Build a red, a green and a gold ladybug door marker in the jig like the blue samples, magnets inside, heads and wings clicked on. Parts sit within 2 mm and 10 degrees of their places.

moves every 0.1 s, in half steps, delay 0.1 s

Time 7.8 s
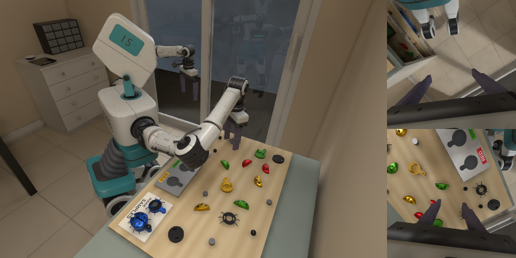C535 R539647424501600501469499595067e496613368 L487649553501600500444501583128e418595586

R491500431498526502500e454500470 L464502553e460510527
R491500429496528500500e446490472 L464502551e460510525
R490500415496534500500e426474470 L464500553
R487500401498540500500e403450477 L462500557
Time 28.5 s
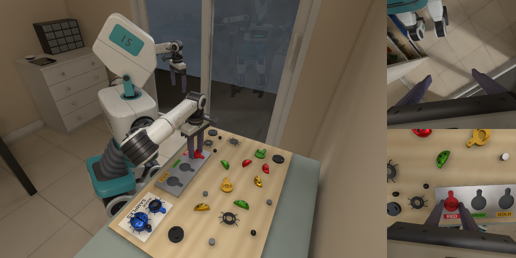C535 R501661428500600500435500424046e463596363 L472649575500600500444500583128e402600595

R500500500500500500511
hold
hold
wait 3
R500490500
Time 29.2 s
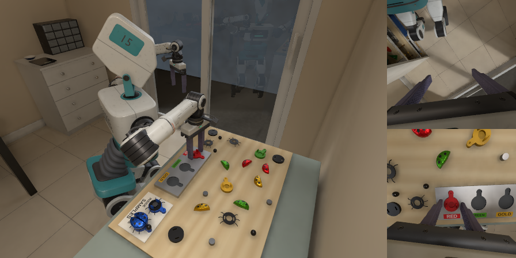C535 R501661428500600500435500424057e463596363 L472649575500600500444500583128e402600595

R500468502
R503450488500496500500
R507442464500490500500
R513448435500484500481
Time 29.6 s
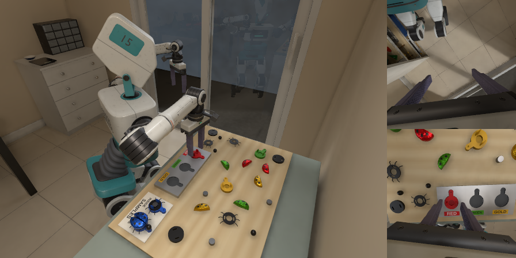C535 R502653426500600500437500422057e461596363 L472649575500600500444500583128e402600595

R517466411500478500500
R520484397498474500500e458544475
R520494391498472500500e453534482
R520500389498472500500e451522490
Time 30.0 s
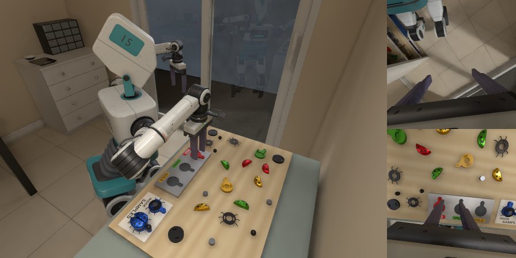C535 R505646407500600501451501413038e453606357 L472649575500600500444500583128e402600595

R522508387498470500500e460522493
R520514397496474500500
R517522413496480498500e476514498
R513528437496486498500e474500502
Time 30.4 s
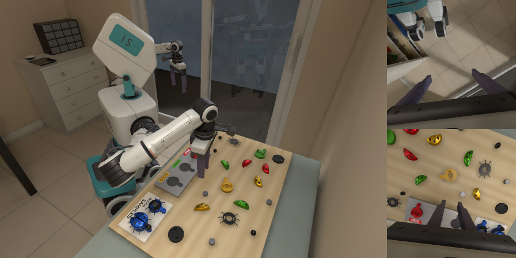C535 R510648384500600502469501405038e446611356 L472649575500600500444500583128e402600595

R507530460496492500500
R503526480498496500500
R503518492
R500510498
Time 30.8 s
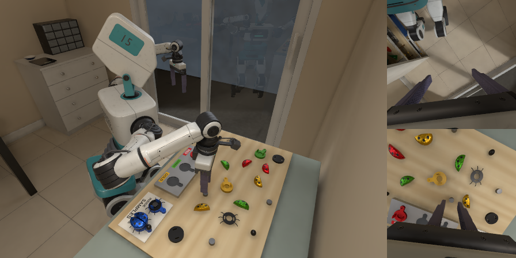C535 R511654377500600501475501403038e443612355 L472649575500600500444500583128e402600595

hold
hold
hold
R502518502
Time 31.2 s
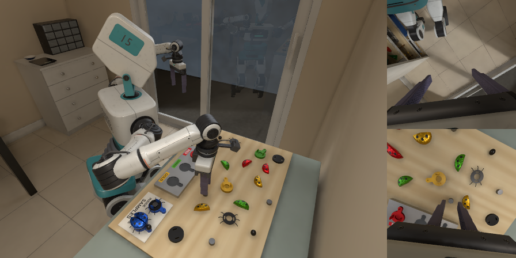C535 R511655377500600500475500403038e443612355 L472649575500600500444500583128e402600595

R502536504
R500538504
R500530502500498500462
R500520500
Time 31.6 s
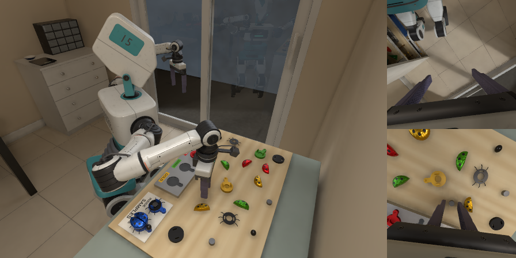C535 R511662377500600500475500403038e442614355 L472649575500600500444500583128e402600595

hold
hold
R500500500
hold
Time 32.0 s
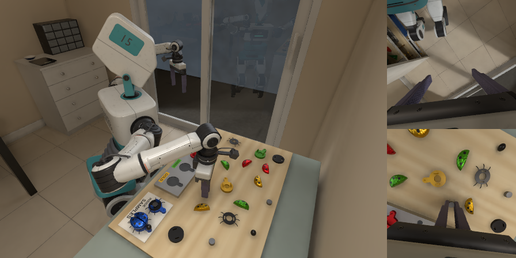C535 R511663377500600500476500403017e442614355 L472649575500600500444500583128e402600595

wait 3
R500478500
R500454502500498500500
R497438520500482500500
R491436541500464500500
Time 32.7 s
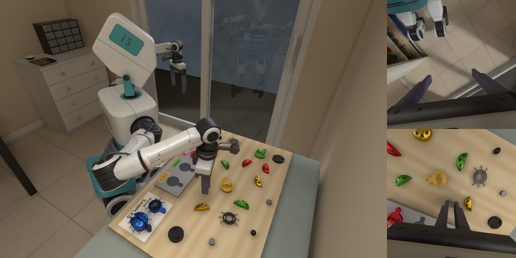C535 R511655379500600500481500402017e444612355 L472649575500600500444500583128e402600595

R487450563500448500500e526482504
R484468579500438500500e526478506
R484482585500434500500e532484504
R484492585502434502500e529478508
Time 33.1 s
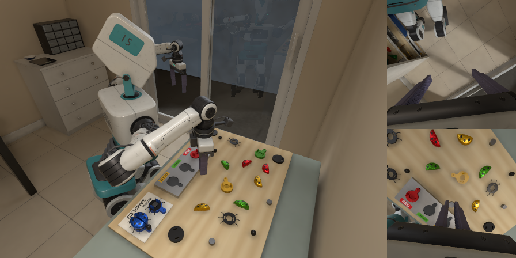C535 R508647395501600499525499403017e450608356 L472649575500600500444500583128e402600595

R484500583502434502500e531478508
R484502585502434500500e531474512
R483504589502434500500e543476513
R483506591502438502500e561484513
